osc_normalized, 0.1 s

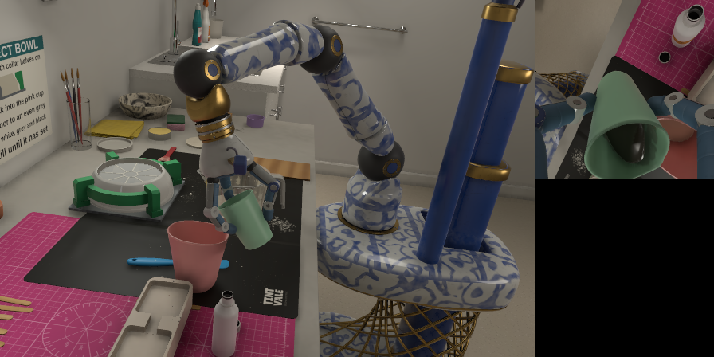R 350 390 165, -37 9 -92, 92 -4 -38, 62, tips 0 -39 143, 28 17 141, -38 24 146. Base. Camera 294 1059 549, 3 -91 -41, -99 -8 10

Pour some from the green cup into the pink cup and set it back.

[0.000, 0.000, 0.000, 0.000, 0.000, 0.000, 0.33, 0.000, 0.000, 0.000, 0.000, 0.000, 0.000, 0.000, 0.000, 0.000, 0.000, 0.000, 0.000]
